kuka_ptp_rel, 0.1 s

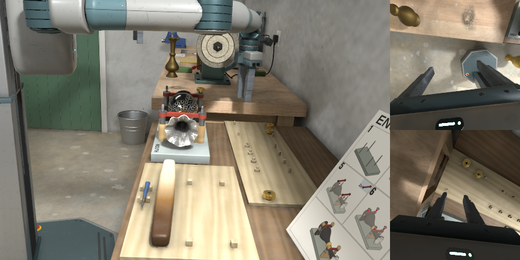R joints 92 21 -96 76 -87 85 50, 709 -111 929, 0 0 -100, 6 -100 0, 49. L joints 106 70 -80 138 112 -102 71, 380 332 1078, 0 0 -100, 0 -100 0, 128. Torso joints 687. Base. Camera 180 -1302 1237, 27 91 -33, 96 -26 5

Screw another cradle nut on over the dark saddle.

R: PTP_REL {A1 -0.37, A2 -0.52, A3 0.05, A4 -1.87, A5 -0.20, A6 -0.16, A7 -5.49}
